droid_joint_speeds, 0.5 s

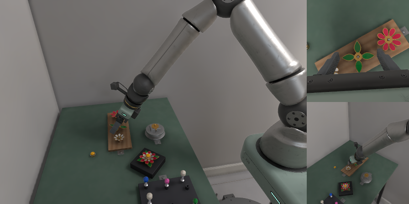R joints 55 40 31 111 -85 14 -110, 559 -290 43, 47 -21 -86, -42 -91 0, 86. Torso joints 411. Camera 550 404 566, -17 -83 -53, -98 19 0

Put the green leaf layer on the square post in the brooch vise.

[-0.02, 0.02, -0.02, -0.01, -0.05, -0.01, 0.05, 0.34, 0.000]
